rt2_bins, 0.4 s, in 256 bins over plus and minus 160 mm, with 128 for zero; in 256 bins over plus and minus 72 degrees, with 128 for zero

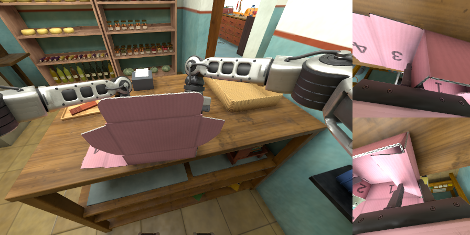R 432 -45 77, -49 10 -87, 6 -99 -15, 40. L 406 170 25, -54 -8 -84, 15 -99 0, 3. Base. Head 0 43. Camera 122 0 426, 73 0 -68, 0 -100 0

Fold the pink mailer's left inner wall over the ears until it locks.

0 124 124 118 115 134 134 188 128 128 128 128 129 128 255 128 128 128 128 128
